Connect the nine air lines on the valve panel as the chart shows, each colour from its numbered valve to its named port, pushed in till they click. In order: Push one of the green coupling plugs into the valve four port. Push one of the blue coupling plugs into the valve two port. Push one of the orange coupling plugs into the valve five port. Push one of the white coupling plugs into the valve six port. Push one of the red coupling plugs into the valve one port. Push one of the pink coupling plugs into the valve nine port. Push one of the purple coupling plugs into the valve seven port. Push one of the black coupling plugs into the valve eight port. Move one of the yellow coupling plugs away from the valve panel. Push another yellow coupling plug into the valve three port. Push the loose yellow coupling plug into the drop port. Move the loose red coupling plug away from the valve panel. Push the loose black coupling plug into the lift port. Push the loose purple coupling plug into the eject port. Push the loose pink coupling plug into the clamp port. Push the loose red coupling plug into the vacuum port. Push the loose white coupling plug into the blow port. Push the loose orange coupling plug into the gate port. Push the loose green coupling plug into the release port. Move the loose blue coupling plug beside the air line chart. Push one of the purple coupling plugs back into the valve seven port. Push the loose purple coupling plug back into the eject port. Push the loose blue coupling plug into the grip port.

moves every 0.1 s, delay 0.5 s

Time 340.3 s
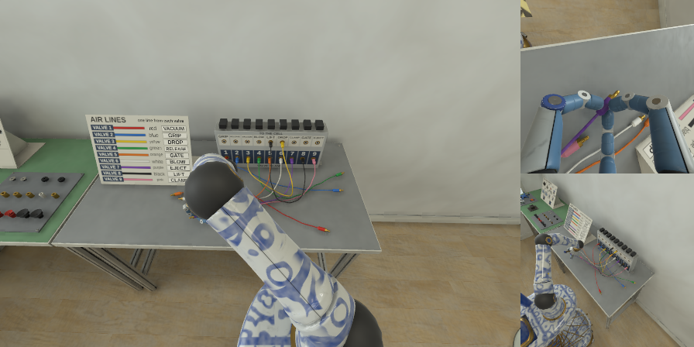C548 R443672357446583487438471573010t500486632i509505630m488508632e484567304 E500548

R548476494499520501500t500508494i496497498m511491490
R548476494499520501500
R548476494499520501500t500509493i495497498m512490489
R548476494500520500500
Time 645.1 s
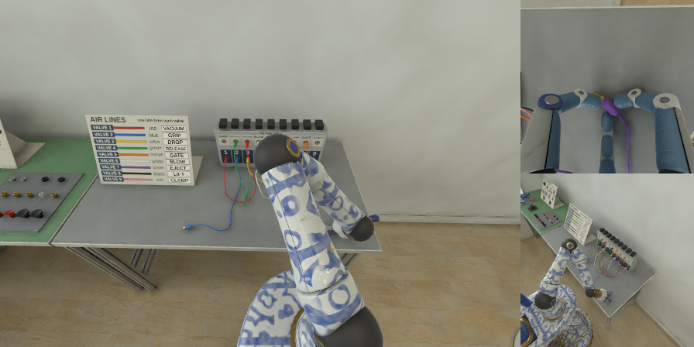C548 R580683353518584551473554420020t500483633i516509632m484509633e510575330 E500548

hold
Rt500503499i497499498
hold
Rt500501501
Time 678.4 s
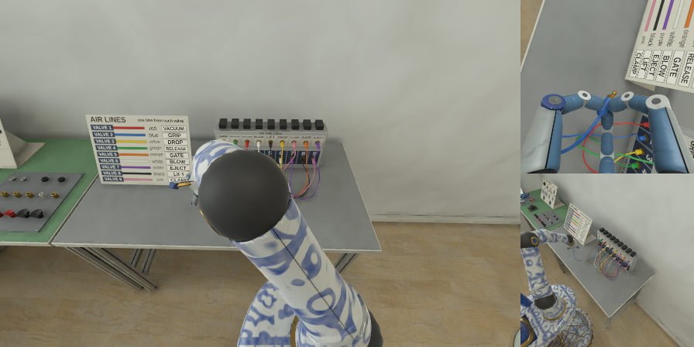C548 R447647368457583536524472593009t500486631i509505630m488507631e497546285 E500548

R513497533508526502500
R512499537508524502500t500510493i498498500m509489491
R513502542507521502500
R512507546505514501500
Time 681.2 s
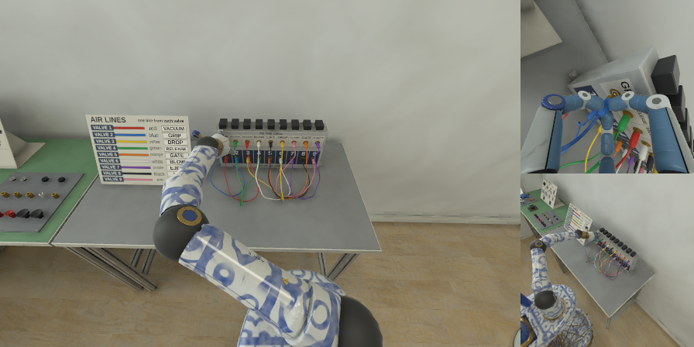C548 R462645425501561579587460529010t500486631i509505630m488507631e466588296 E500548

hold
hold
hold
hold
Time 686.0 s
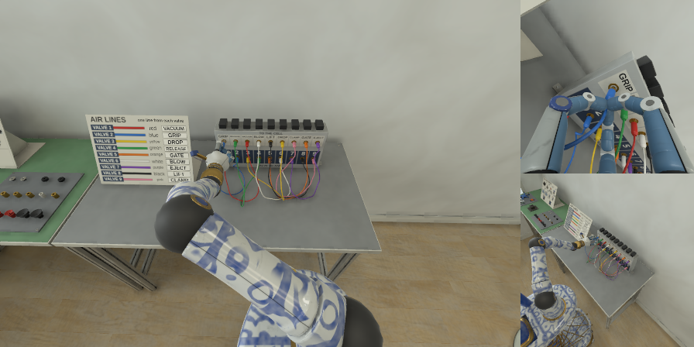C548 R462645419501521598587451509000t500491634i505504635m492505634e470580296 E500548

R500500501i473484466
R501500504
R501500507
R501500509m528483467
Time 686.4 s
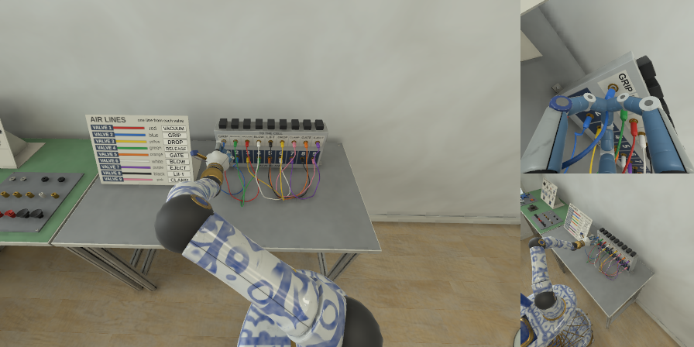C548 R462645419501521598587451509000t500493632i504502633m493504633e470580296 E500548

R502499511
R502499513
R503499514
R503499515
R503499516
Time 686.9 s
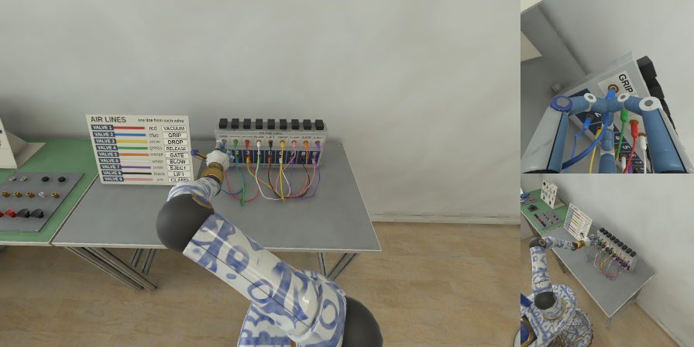C548 R462645420501521598587451509000t500494632i504503633m493504633e470580297 E500548

R502500514
Rt500521481
hold
hold
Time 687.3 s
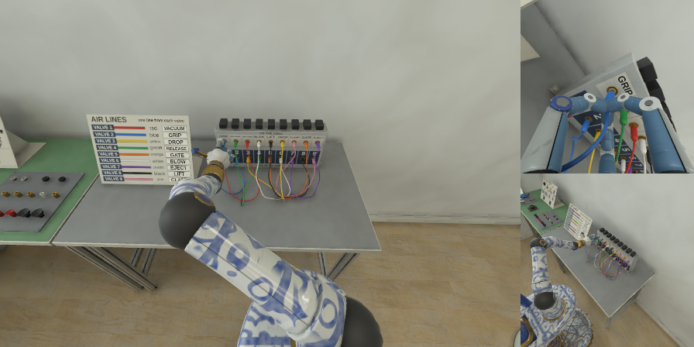C548 R462645422501521598587451509000t500494631i504503632m493504632e471581299 E500548

R501500507t500521482i474484468m528484469
R501500502t500511491i483490482m519489483
R500500500t500490503i506503501m496502501
R500500498t500475506i526515507m477514507
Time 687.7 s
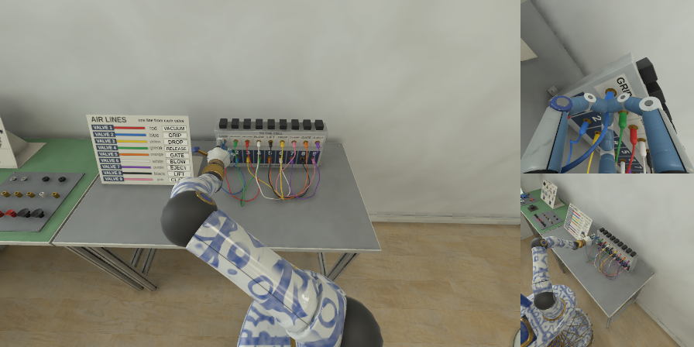C548 R462644424501521598587451509000t500493631i504503632m493504632e471581300 E500548

R499501498t500470508i530518508m473517508
R499499496t500477505i525515506m475515506
R500490490499500500500t500491501i511506501m490506501
R501480484498500500500t500498500i502501500m498501500
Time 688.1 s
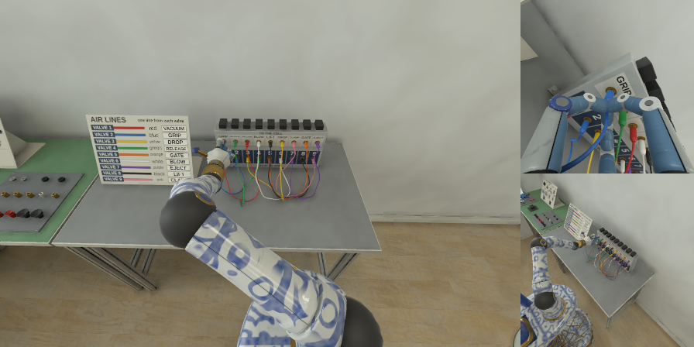C548 R462644422501521598587451509000t500492631i504502632m493504632e471580298 E500548

R500474478494500500500t500501500e508470477
R499474474489501500500e510466471
R499475471485501500500e510468467
R498476470485501500500e508474465
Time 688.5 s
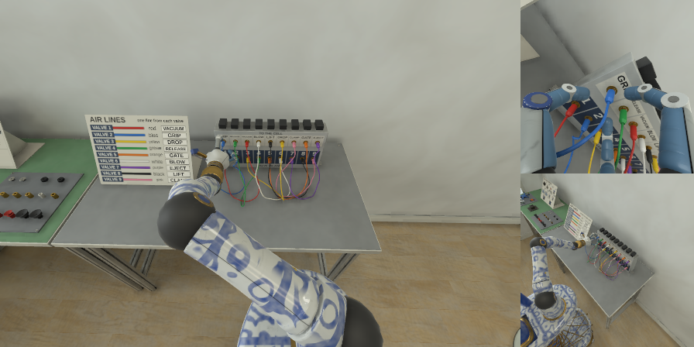C548 R462644420501521598587451509059t500463639i532519639m467519639e471580297 E500548

R491479470486500501500e514474473
R486481470487500501500t500499501
R485483470488500500500
R486482470488501500500
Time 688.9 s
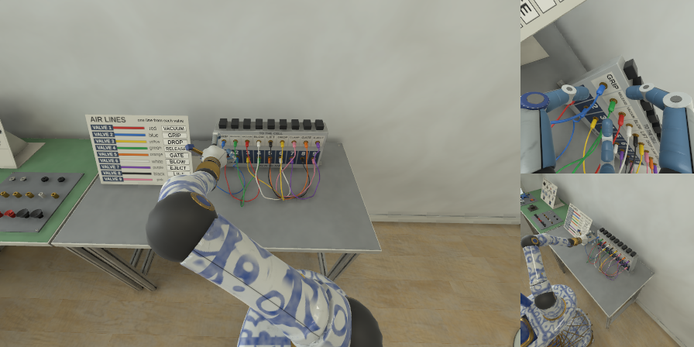C548 R462634410502532595587452514059t500463639i533519639m467519639e474568288 E500548

R485482470488501500500
R485482470488500500500
R487484474490500500500
R489487478491500500500
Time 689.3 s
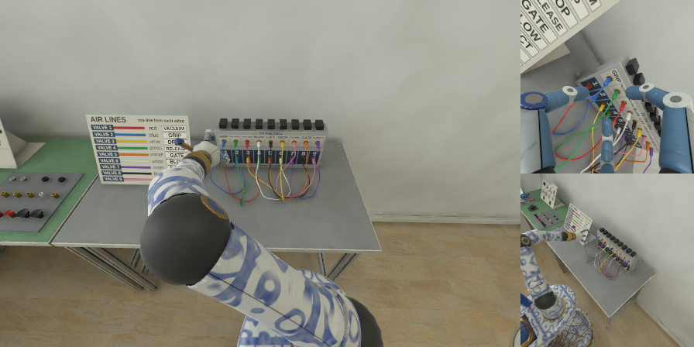C548 R458627398501549587587457523059t500463639i533519639m467519639e481556278 E500548

R493493487
hold
R499499499499500500500
R500500500
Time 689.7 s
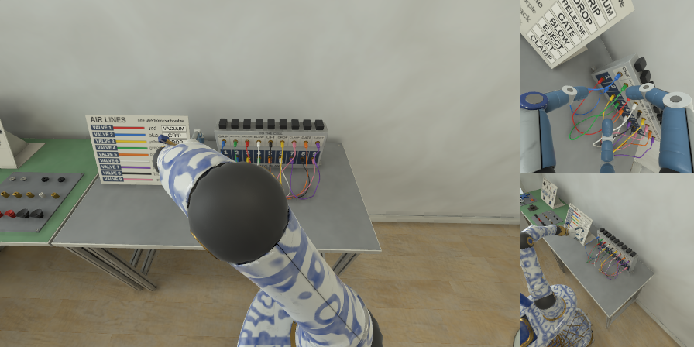C548 R452620385501562578587461530060t500462640i533519639m467519639e496545280 E500548

hold
hold
hold
hold
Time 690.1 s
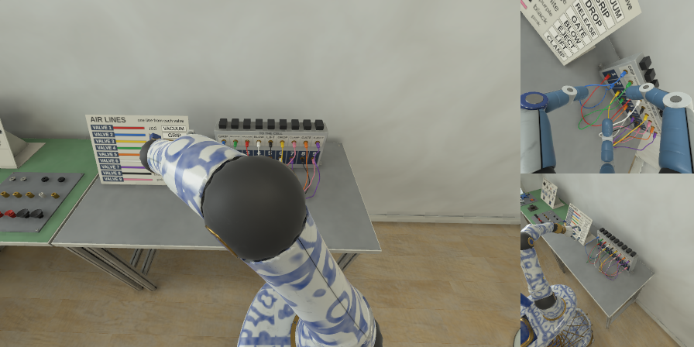C548 R450618380501567575587463532060t500462640i533519639m467519639e500542280 E500548

hold
hold
hold
hold
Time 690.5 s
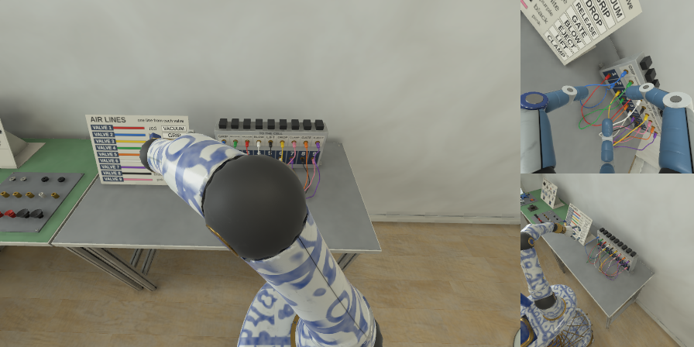C548 R450618380501567574587463532060t500462640i533519639m467519639e500542280 E500548

hold
hold
hold
hold
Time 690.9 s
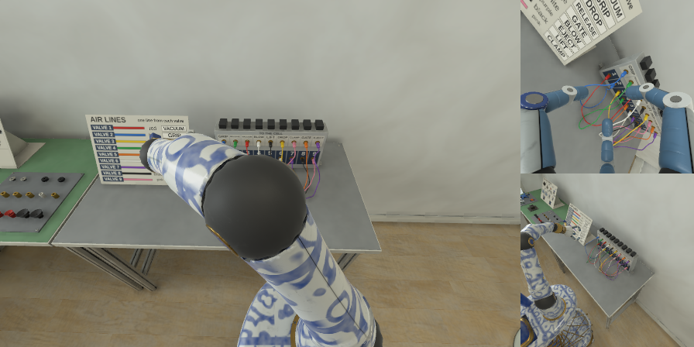C548 R450618380501567574587463532060t500462640i533519639m467519639e500542280 E500548

done
